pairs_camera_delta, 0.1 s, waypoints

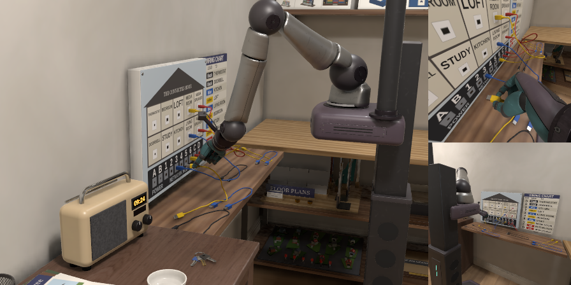R -61 73 1673, -62 73 30, 18 -23 96, 2, tips 15 35 124, 16 60 126, 6 46 62, -10 43 56, -22 42 50. Base. Camera 624, 1 -97 -24

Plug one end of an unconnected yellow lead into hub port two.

position x=-15 y=+18 z=+42 rotation rx=+1.0 ry=+8.6 rz=+2.8 grip=-2 thumb thumb_x=+2 thumb_y=+14 thumb_z=-5 index index_x=+2 index_y=-14 index_z=-5 middle middle_x=+0 middle_y=+0 middle_z=+0 ring ring_x=+0 ring_y=+0 ring_z=+0 little little_x=+1 little_y=+0 little_z=+0 | base forward=+0 left=+0 turn_left=+0.0
